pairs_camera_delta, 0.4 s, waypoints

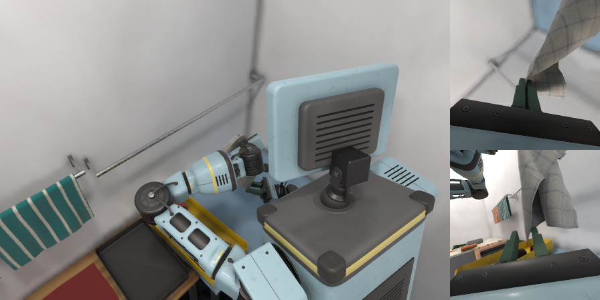R 97 155 1180, -92 -21 -32, -9 -70 71, 26. L 74 -36 1053, -4 -34 94, -82 54 16, 2. Base. Camera 1099, 2 -72 -70

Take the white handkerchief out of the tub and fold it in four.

R: position x=+0 y=+0 z=+0 grip=-6 | L: position x=+0 y=+0 z=+0 grip=+2 | base forward=+0 left=+0 turn_left=+0.0
